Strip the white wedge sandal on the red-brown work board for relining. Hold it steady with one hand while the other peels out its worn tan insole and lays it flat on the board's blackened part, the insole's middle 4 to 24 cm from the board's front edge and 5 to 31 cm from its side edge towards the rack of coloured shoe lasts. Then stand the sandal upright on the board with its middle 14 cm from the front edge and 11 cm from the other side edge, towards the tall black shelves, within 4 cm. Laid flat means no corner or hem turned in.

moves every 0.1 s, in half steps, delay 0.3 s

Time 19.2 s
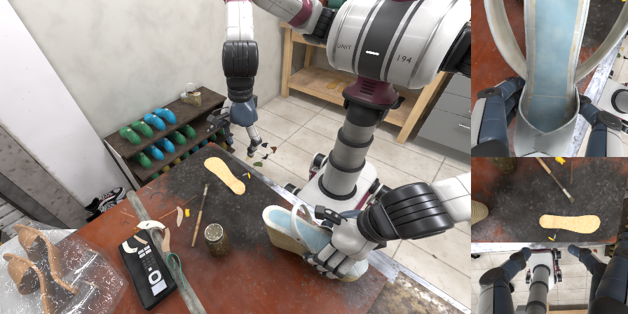C545 R494609371493599492429500570060t500461645i523603629m500538646r477602629e504528451 L538638307458589517537500593067t500543644i523462646m500457646r477451647e637566314

L513512472500472500500
R500500500 L509520480500480500500
L506522488498488500500t500475496i500517497m500516499r500516499
L504516494t500491499i500506499m500506500r500505500
Lt500501500i500499500m500499500r500499500
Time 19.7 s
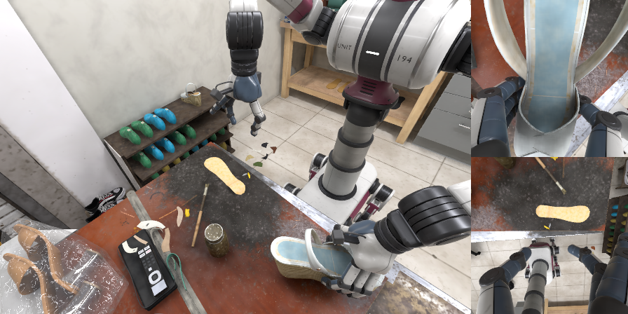C545 R496600378493599493429500571060t500461645i523603629m500538646r477602629e506521459 L542639298455589503505500600067t500542644i523462646m500457646r477451646e642564314

L500502500t500502500i500498500m500498500r500498500
L500502500t500503500i500497500m500497500r500497500
Lt500503500i500496500m500496500r500496500
Lt500513500i500485500m500489500r500489500
Lt500518500i500479500m500482500r500487500
Lt500516500i500481500m500486500r500487500
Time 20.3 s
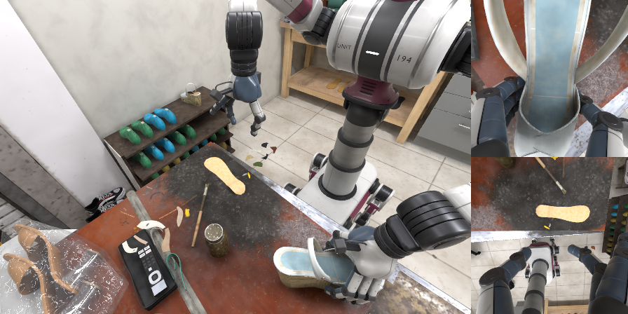C545 R496600378493600493429500571060t500461645i523603629m500538646r477602629e506522459 L543643296455589500500501600074t500546644i523459646m500455647r477448646e642564313

Lt500511500r500495500
Lr500501500
Lt500502500i500499500
hold
L508486500
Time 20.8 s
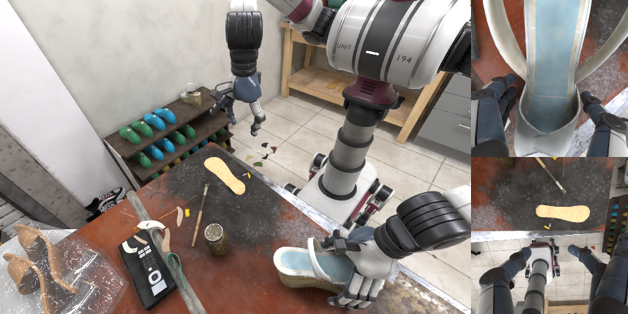C545 R496600378493600493429500571060t500461645i523603629m500538646r477602629e506522459 L543643296455589500500500600107t500563645i523438647m500438647r477434647e642564313

L518466499
L528446501
L534434501
L536428503
L538426505502500500500
